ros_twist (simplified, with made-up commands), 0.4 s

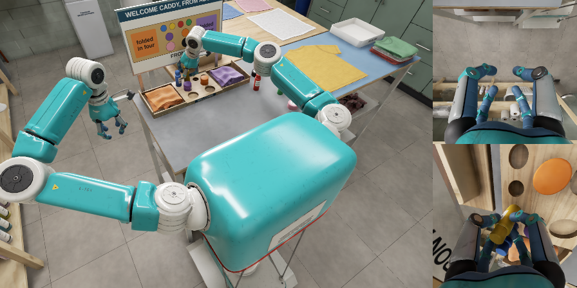R 694 -84 74, 38 8 -92, -67 72 -21, 23, tips 0 -19 123, 20 0 123, 0 18 123, -18 0 123. L 421 317 158, -1 -1 -100, -72 -70 1, 40, tips 0 27 123, 27 0 123, 0 -27 123, -27 0 123. Base. Camera -200 326 747, 52 -35 -78, -53 -85 2

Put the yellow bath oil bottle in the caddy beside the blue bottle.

right_twist: {linear: {x: -0.001, y: 0.000, z: -0.022}, angular: {x: 0.00, y: 0.00, z: 0.00}}
right_gripper: {position: 0.008}
right_thumb: {thumb_x: 0.000, thumb_y: 0.000, thumb_z: 0.000}
right_index: {index_x: -0.001, index_y: -0.003, index_z: -0.002}
right_middle: {middle_x: 0.003, middle_y: -0.001, middle_z: -0.002}
right_ring: {ring_x: -0.003, ring_y: -0.003, ring_z: 0.001}
left_twist: {linear: {x: 0.000, y: 0.000, z: 0.000}, angular: {x: 0.00, y: 0.00, z: 0.00}}
left_gripper: {position: 0.040}
left_thumb: {thumb_x: 0.000, thumb_y: 0.000, thumb_z: 0.000}
left_index: {index_x: 0.000, index_y: 0.000, index_z: 0.000}
left_middle: {middle_x: 0.000, middle_y: 0.000, middle_z: 0.000}
left_ring: {ring_x: 0.000, ring_y: 0.000, ring_z: 0.000}
cmd_vel: {linear: {x: 0.000, y: 0.000}, angular: {z: 0.000}}
